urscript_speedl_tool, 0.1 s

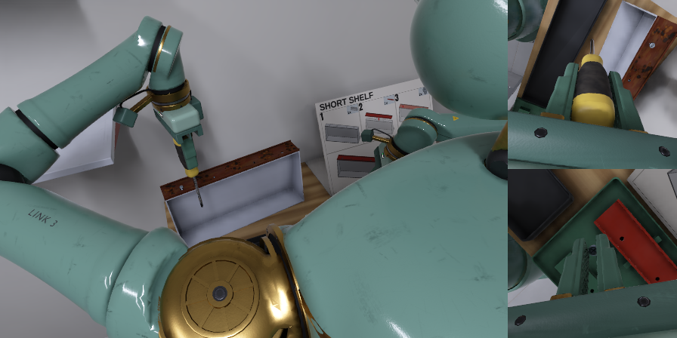R 271 589 581, -37 93 9, 20 -2 98, 10. L -155 356 452, 0 100 0, -55 0 83, 29. Base. Camera 1568, -5 66 75, 100 7 0

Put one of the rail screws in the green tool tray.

speedl(in_tool([-0.265, -0.056, 0.042, 0.20, -0.02, -0.49]), a=5) # right
rq_move(238) # right
speedl(in_tool([0.000, 0.000, 0.000, 0.00, 0.00, 0.00]), a=5) # left
rq_move(255) # left
set_base([0.000, 0.000, 0.00])
